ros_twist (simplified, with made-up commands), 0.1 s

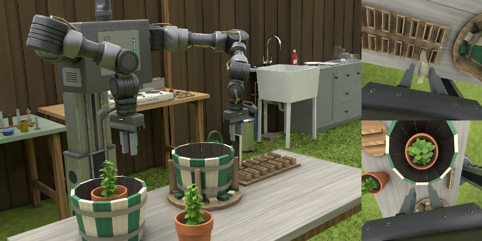R 460 -281 277, 1 1 -100, -100 0 -1, 30. L 436 363 172, 0 0 -100, -18 -98 0, 34. Base. Camera 1523 -1237 684, -64 73 -22, 76 65 -4

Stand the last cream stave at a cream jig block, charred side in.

right_twist: {linear: {x: 0.000, y: 0.000, z: 0.000}, angular: {x: 0.00, y: 0.00, z: 0.00}}
right_gripper: {position: 0.030}
left_twist: {linear: {x: 0.000, y: 0.000, z: 0.000}, angular: {x: 0.00, y: 0.00, z: 0.00}}
left_gripper: {position: 0.000}
cmd_vel: {linear: {x: 0.000, y: 0.000}, angular: {z: 0.00}}
